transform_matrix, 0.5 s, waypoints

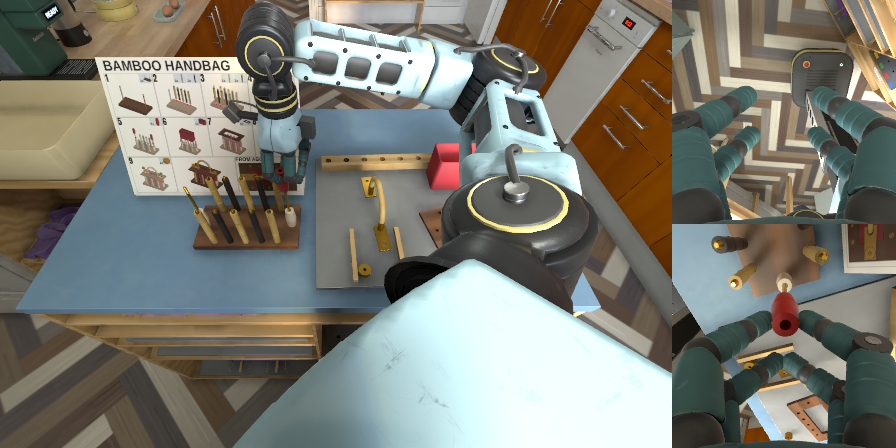R 410 -305 180, 0 -1 -100, 43 -90 1, 15, tips 18 -15 131, 19 17 131, -19 6 127, -19 -7 128. L 343 279 370, 0 0 -100, 0 -100 0, 40, tips 19 28 131, 19 -28 131, -19 -28 131, -19 28 131. Base. Head -51 54. Camera 99 -57 565, 37 -45 -81, -77 -63 0
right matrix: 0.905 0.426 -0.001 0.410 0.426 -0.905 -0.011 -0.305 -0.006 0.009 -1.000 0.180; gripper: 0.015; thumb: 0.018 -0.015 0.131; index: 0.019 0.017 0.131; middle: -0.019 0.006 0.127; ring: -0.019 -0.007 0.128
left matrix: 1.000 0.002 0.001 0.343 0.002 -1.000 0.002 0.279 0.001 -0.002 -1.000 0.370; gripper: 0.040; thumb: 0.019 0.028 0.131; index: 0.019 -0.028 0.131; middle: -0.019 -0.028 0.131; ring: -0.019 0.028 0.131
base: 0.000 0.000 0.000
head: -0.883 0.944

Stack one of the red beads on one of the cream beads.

right matrix: 0.905 0.425 -0.001 0.410 0.425 -0.905 -0.011 -0.305 -0.005 0.010 -1.000 0.146; gripper: 0.000; thumb: 0.018 -0.005 0.127; index: 0.018 0.001 0.125; middle: -0.019 0.001 0.125; ring: -0.019 -0.003 0.125
left index: 0.019 -0.028 0.132; middle: -0.019 -0.028 0.132; ring: -0.019 0.028 0.132
